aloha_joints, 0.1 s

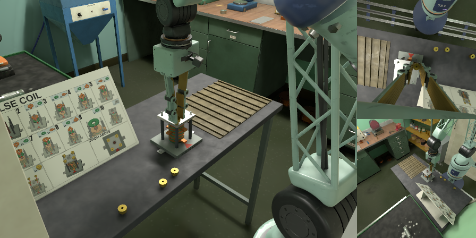R joints 23 11 127 0 41 166, 506 -201 154, 0 0 -100, 15 99 0, 24. Torso joints 15. Base. Camera 57 509 693, 44 -71 -55, -85 -53 0
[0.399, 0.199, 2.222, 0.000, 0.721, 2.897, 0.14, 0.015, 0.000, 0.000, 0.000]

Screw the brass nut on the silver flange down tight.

[0.399, 0.199, 2.222, 0.000, 0.721, 2.897, 0.22, 0.015, 0.000, 0.000, 0.000]
